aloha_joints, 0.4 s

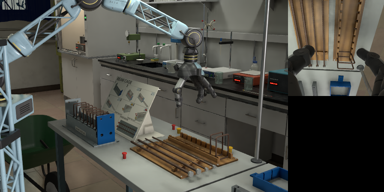R joints 67 48 -5 69 4 63 -25, 355 -775 238, 0 1 -100, 69 -73 0, 89, tips 0 -57 176, 30 121 160, 0 55 178, -30 125 157. Torso joints 607. Base. Camera -1214 -827 621, 96 16 -23, 16 -99 0
[1.161, 0.844, -0.084, 1.207, 0.073, 1.098, -0.436, 0.59, 0.000, -0.057, 0.176, 0.030, 0.121, 0.160, 0.000, 0.055, 0.178, -0.030, 0.125, 0.157, 0.607, 0.000, 0.000, 0.000]

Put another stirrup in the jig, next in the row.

[1.249, 1.064, -0.084, 0.888, 0.081, 1.187, -0.505, 0.59, 0.000, -0.058, 0.176, 0.030, 0.124, 0.157, 0.000, 0.055, 0.178, -0.030, 0.124, 0.157, 0.607, 0.000, 0.000, 0.000]
